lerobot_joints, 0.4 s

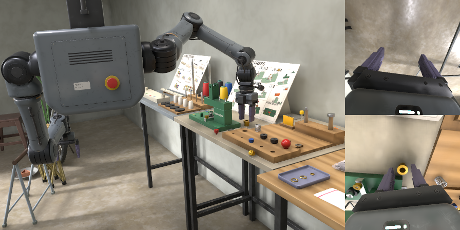R joints 113 27 110 105 55 12 19, 216 -649 839, 0 0 -100, -87 -49 0, 46. L joints 7 0 -4 95 3 -101 2, 469 220 673, 0 0 -100, 0 100 0, 94. Torso joints 331. Base. Camera -1126 -71 1268, 95 -16 -26, -19 -98 -7
{"right_j1.pos": 113.1, "right_j2.pos": 26.7, "right_j3.pos": 110.5, "right_j4.pos": 105.5, "right_j5.pos": 55.1, "right_j6.pos": 12.1, "right_j7.pos": 18.9, "right_grip.pos": 49, "left_j1.pos": 6.5, "left_j2.pos": 0.0, "left_j3.pos": -4.3, "left_j4.pos": 94.9, "left_j5.pos": 2.7, "left_j6.pos": -101.4, "left_j7.pos": 1.7, "left_grip.pos": 100, "t1.pos": 331.1, "forward.pos": 0.0, "left.pos": 0.0, "turn_left.pos": 0.0}

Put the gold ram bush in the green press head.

{"right_j1.pos": 112.2, "right_j2.pos": 27.2, "right_j3.pos": 111.5, "right_j4.pos": 105.0, "right_j5.pos": 54.6, "right_j6.pos": 11.4, "right_j7.pos": 18.9, "right_grip.pos": 6, "left_j1.pos": 6.5, "left_j2.pos": 0.0, "left_j3.pos": -4.3, "left_j4.pos": 94.9, "left_j5.pos": 2.7, "left_j6.pos": -101.4, "left_j7.pos": 1.7, "left_grip.pos": 100, "t1.pos": 331.1, "forward.pos": -0.1, "left.pos": 0.0, "turn_left.pos": 0.0}
